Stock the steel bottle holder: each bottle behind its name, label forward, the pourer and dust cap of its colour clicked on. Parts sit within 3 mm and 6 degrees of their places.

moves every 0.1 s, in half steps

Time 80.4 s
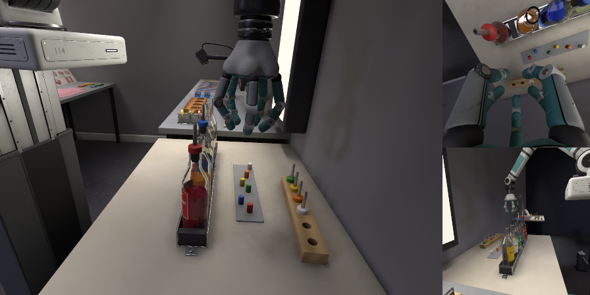C523 R515536363500600500596500528047t500468646i530490646m519526647r481526647l470490647e444404388

R578554513
R581556514
R581556514
R578558513
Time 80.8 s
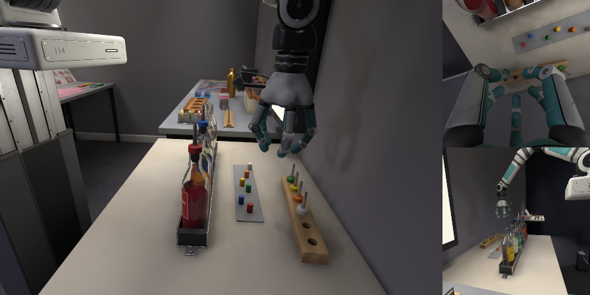C523 R534549366500600500596500528048t500468646i530490646m519526647r481526647l470490647e458421388

R574560512
R569566512
R561572509
R545572506
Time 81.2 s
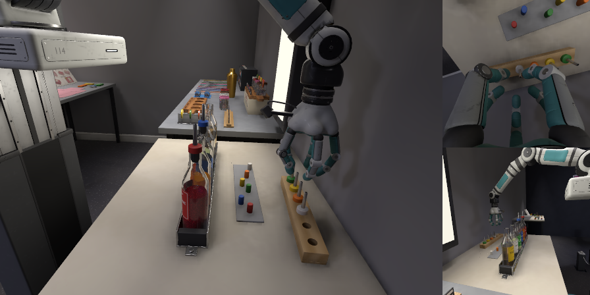C523 R550564369500600500596500528048t500468646i530490646m519526647r481526647l470490647e469442389

R528566505
R512544501
R502522499
R499506498
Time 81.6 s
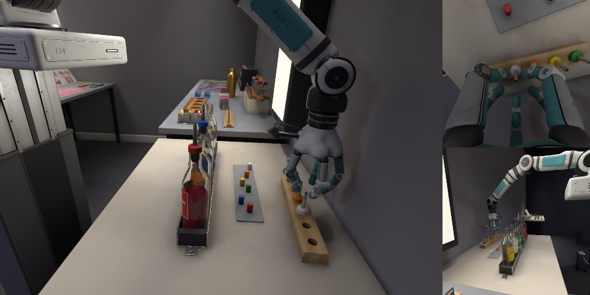C523 R554574370500600500596500528048t500468646i530490646m519526647r481526647l470490647e472453389

hold
R497498499
hold
R497502497t500501500i499500500m499499500r501499500l502501500
R497520497t500505500i496501500m497496500r503496500l505502500
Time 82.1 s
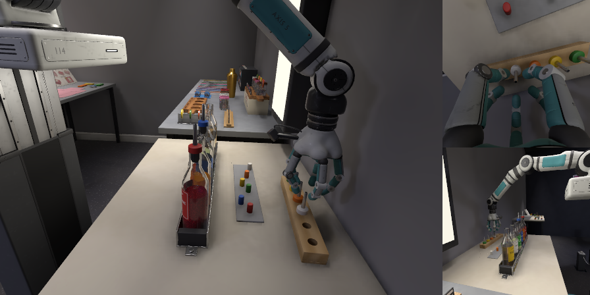C523 R554575370500600500596500528047t500468646i530490646m519525647r481526647l470490647e472454389

R497542499
R497560499501500502500t500504500i496501500m497496500r503496500l506502500
R497562499t500504500i496501500m497496500r503496500l506502500
R497544499t500504500i496501500m497496500r503496500l506502500
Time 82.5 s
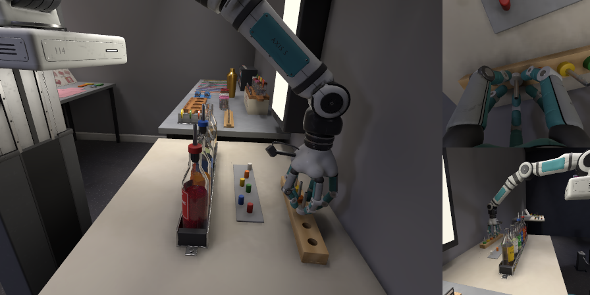C523 R554587370499600500596501528036t500474646i526492646m515521647r485521647l476492647e473465388

R497520499t500504500i496501500m497496500r503496500l506502499
R497506499t500504500i496502500m497496500r503496500l506502499
Rt500504500i496502500m497496500r503496500l505502500
Rt500504500i496502500m497496500r503496500l504501500
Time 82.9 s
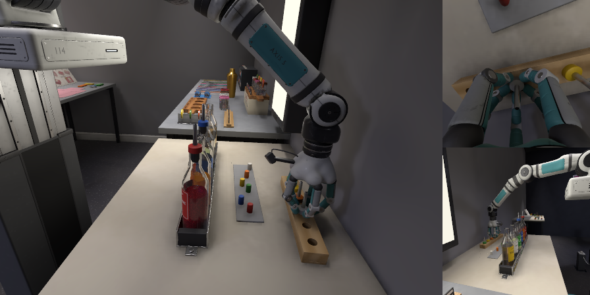C523 R554590370500600500596500528026t500479647i522493647m512517647r488517647l482494647e473468388

Rt500499500i500499500m499500500r503496500l500499500
Rt500499500r503495500
Rt500505498i494502497m496494497r503496497l507502497
Rt500511495i486505493m492488493r506491493l514505493
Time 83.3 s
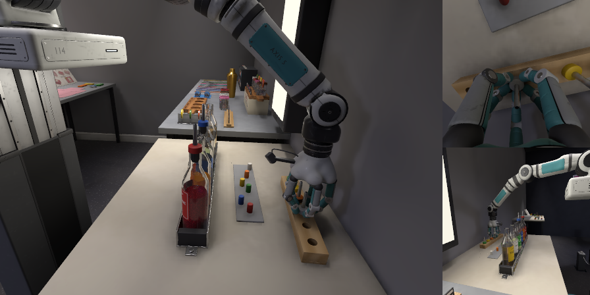C523 R554590370500600500596500528023t500478647i522492647m512516647r490514647l483494647e473468388

Rt500516492i479508489m488483488r510486489l520507488
R496498500i479507488m488482488r511485489l520506488
R496488500
R496472500i481507489
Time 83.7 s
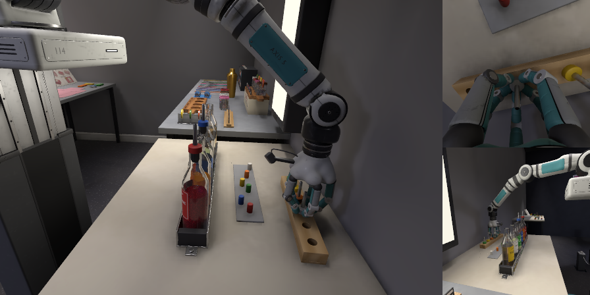C523 R554590370500600500596500528021t500481646i520493646m510516646r490514646l484495646e473467388

R496440502
R490412507
R478402523
R464408541
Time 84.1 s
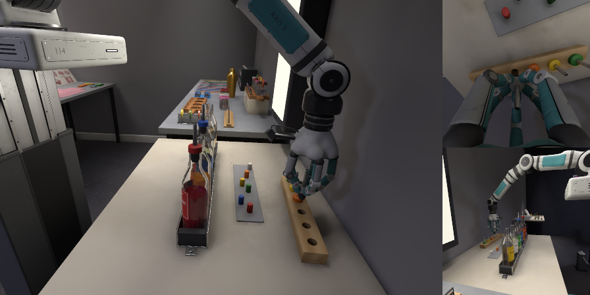C523 R552573372500600500596500528021t500481646i520494646m510516646r490514646l484495646e471449390

R451420556
R440434567m490482489l520504489
R434448572
R431456575
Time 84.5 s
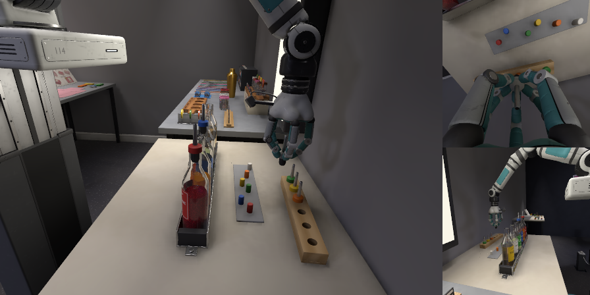C523 R540558387500600500596500528021t500481646i520494646m510516646r490514646l484495646e464427397

R432460577
R432462577
R430462578
R430462578
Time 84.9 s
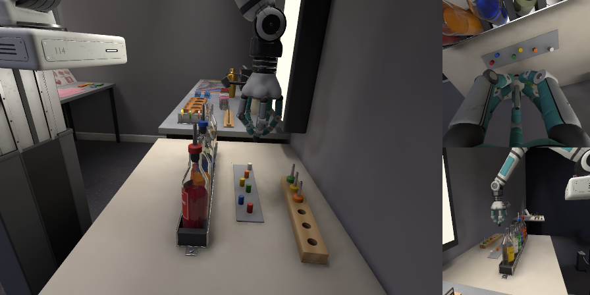C523 R524550404500600500596500528021t500481646i520494646m510516646r490514646l484495647e455412406

R431462575
R431462575m491481489r510486490l520504488
R429462576
R430462578
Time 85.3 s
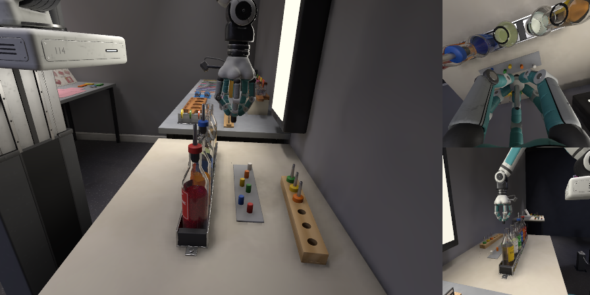C523 R509542422500600500596500528021t500481646i520494646m511515647r490514646l484495646e443401415

R432464577
R433468575
R440478565
R452488553
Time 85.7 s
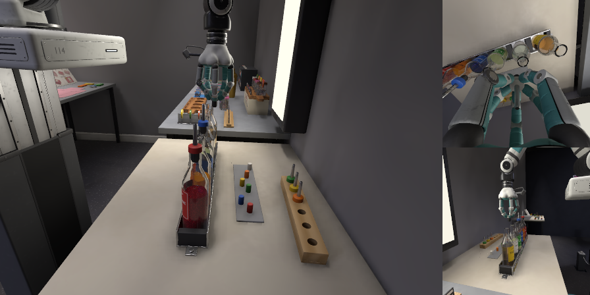C523 R495535439500600500596500528021t500481646i520493646m511515647r490514646l484494646e432394421

R470498531
R488504512
R496502502
hold
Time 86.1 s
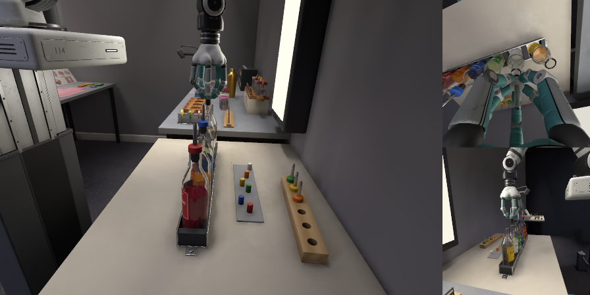C523 R491536443500600500596500528021t500481646i520493646m511515647r490514646l484494646e431393423

Rm491481488l520503488
hold
R497500499
R497504497
R497508497
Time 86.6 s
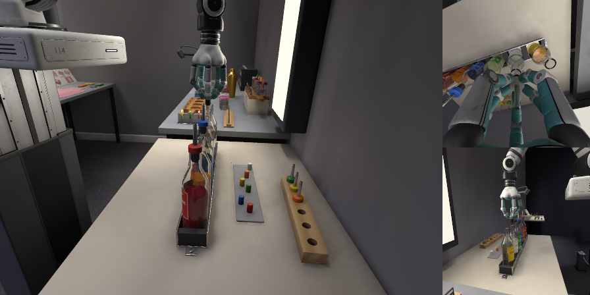C523 R491536443500600500596500528021t500480646i520493646m511515647r491513646l484494646e431394423

R496508495
R496508495
R497508497
R497510499
